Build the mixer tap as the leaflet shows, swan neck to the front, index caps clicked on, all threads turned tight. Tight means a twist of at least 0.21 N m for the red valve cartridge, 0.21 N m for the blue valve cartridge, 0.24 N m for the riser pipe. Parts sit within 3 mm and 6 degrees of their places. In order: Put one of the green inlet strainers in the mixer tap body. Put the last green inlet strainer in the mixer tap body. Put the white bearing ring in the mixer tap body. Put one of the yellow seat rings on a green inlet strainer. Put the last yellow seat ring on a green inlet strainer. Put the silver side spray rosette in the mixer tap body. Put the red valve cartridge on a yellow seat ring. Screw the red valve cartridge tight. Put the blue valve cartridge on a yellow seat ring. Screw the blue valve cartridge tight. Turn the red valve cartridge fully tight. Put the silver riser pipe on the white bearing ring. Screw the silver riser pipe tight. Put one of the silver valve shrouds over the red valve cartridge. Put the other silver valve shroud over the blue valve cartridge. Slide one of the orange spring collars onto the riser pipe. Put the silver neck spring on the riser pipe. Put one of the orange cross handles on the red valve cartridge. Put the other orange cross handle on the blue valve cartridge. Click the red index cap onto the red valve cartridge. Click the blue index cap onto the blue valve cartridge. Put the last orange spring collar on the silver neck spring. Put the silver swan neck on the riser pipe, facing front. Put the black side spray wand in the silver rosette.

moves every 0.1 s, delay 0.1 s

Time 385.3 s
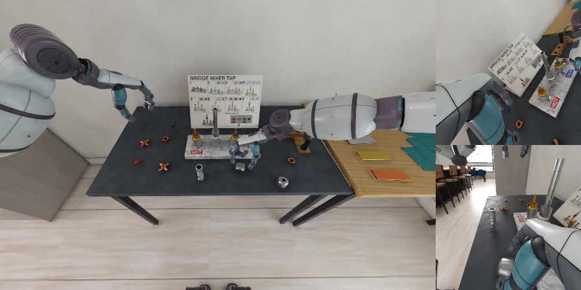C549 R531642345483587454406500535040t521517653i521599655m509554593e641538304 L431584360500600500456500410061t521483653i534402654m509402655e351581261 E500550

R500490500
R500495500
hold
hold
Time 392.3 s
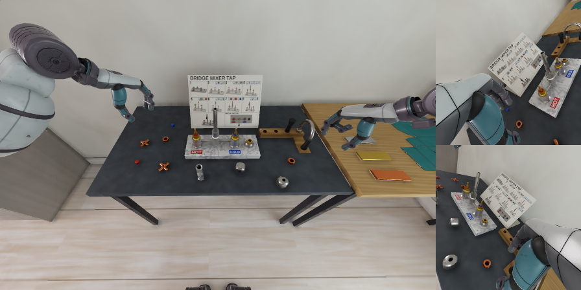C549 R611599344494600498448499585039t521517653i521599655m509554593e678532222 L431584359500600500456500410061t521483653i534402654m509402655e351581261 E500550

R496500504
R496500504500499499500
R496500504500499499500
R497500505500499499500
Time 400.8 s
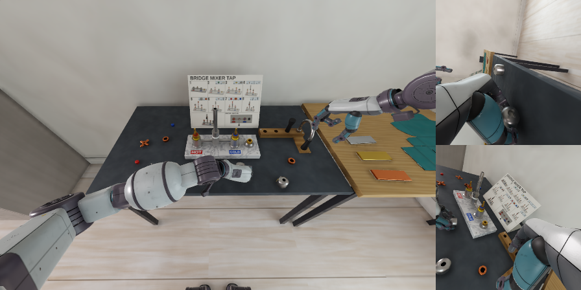C549 R605597351500600500442500582039t521517653i521599655m509554593e678541232 L531653340516571569403500522026t521475653i522411655m509446592e390619277 E500550

Lt501494499i501507499m500500499
Lt501487497i502514497m500500496
Lt502482496i503520495
Lm500500496
Lt502481496i503520495m500500496
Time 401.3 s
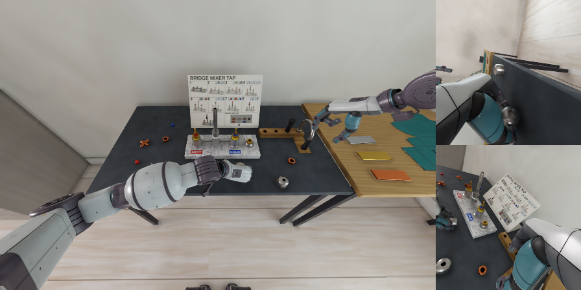C549 R605597351500600500442500582039t521517653i521599655m509554593e678541232 L531653340516571569403500522023t521473653i523413655m509446589e390619277 E500550

Lt501481496m500500496
Lm500500496
hold
L500496500m500500496
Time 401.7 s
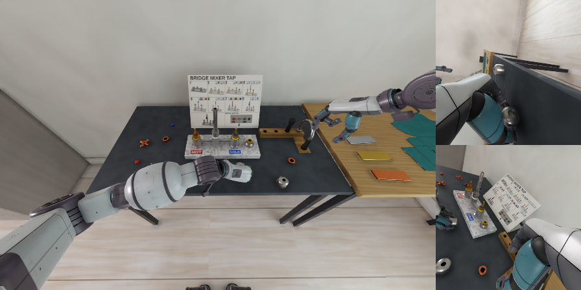C549 R605597351500600500442500582039t521517653i521599655m509554593e678541232 L531653340516571569403500522023t521473653i523413655m509446585e390619277 E500550

L500491500499499500500
L500488500496497501500t502481496m500500496
L501487501492495502500
L502488502488493502500m500499498
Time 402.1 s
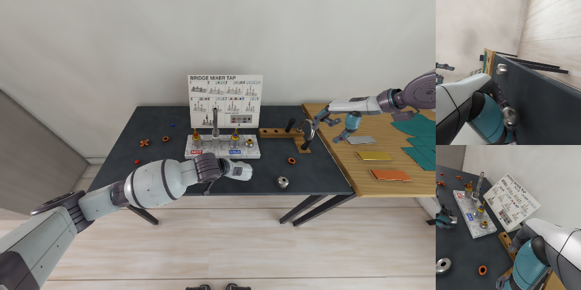C549 R605597351500600500442500582039t521517653i521599655m509554593e678541232 L530649340513574566402500520023t521473653i523413655m509446580e391619278 E500550

L503491502486491502500
L502494502484490502500
L502494503484490502500
L501496504484490502500
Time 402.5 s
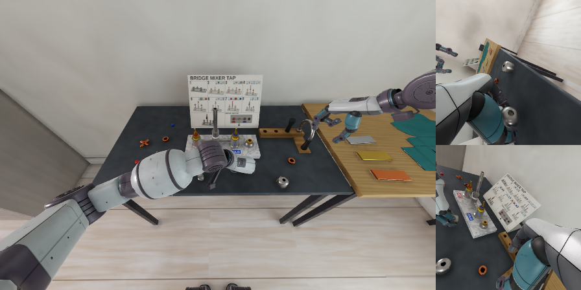C549 R605597351500600500442500582039t521517653i521599655m509554593e678541232 L531647340505585553400501508024t521473653i523413655m509445579e396618284 E500550

L501497503484490501500
L501497503484490500500
L501497504484490499500
L501498504484490498500
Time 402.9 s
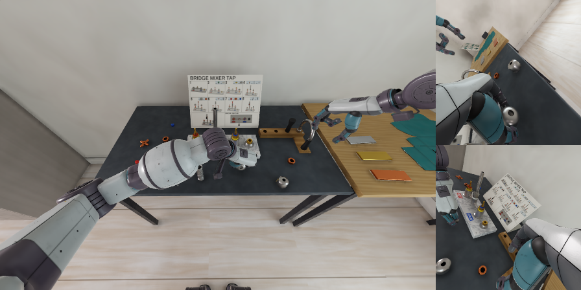C549 R605597351500600500442500582039t521517653i521599655m509554593e678541232 L531645341498596529400500492024t521473653i523413655m509445579e402618289 E500550

L500499504484490498500
L500499503484490498500
L500499503484490497500
L499500503484490496500
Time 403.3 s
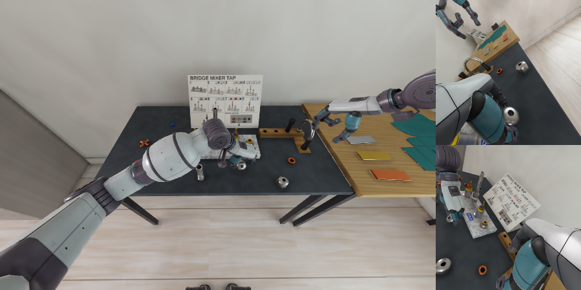C549 R605597351500600500442500582039t521517653i521599655m509554593e678541232 L531645341498600505403500477024t521473653i523413655m509445579e406619290 E500550

L499500504485490496500
L499501503485490495500
L499502503485489494500
L498502503485489494500
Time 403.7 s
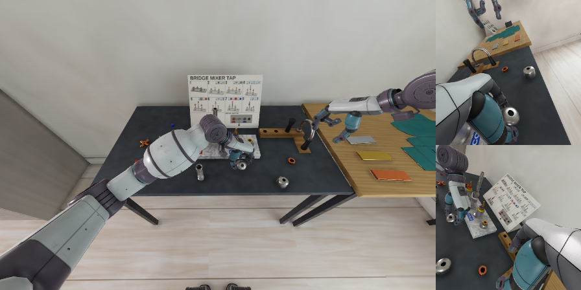C549 R605597351500600500442500582039t521517653i521599655m509554593e678541232 L531645342507598482407500463024t521473653i523413655m509445579e408621289 E500550

L498501503486490494500
L498502503486490493500
L498503502486490492500
L498503502486490491500
